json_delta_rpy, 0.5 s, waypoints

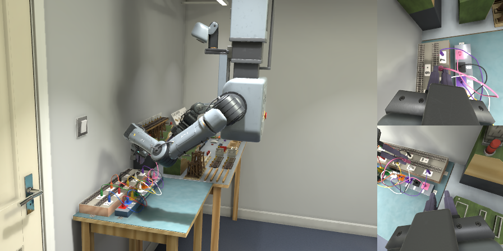R 473 -330 195, 56 33 -76, 51 -86 0, 22. L 563 -131 149, 22 -56 -80, -92 14 -35, 10. Base. Camera -160 1652 735, 24 -95 -20, -97 -25 3

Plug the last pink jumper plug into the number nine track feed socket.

{"right": {"position": {"x": -0.2, "y": -0.1, "z": 0.1}, "rotation": {"roll": -0.3, "pitch": 0.0, "yaw": -0.1}}, "left": {"position": {"x": 67.4, "y": -12.6, "z": -25.9}, "rotation": {"roll": 2.3, "pitch": 18.5, "yaw": 48.8}, "grip": 0.00}, "base": {"forward": -0.1, "left": -0.4, "turn_left": 0.0}}
